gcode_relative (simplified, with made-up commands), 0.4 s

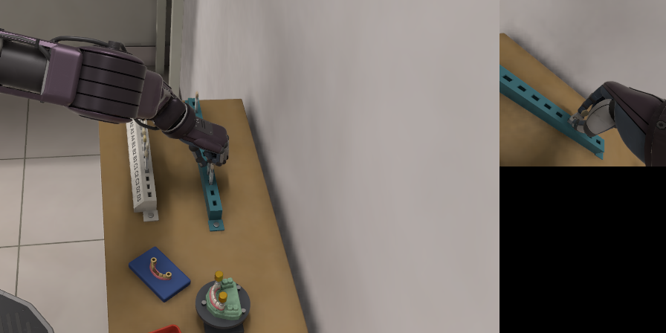R 574 -133 59, 10 -2 -99, 96 -25 10, 6, tips 13 26 104, 13 52 105, 6 36 62, -9 34 56, -18 33 50. Base. Camera 215 -922 908, 35 62 -70, 92 -38 12

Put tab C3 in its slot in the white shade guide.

G91 G1 X0.0 Y0.0 Z0.0 A0.0 B0.0 C0.0 S0.0
M100 (thumb) 0.1 5.1 0.0
M100 (index) 0.7 -4.1 0.4
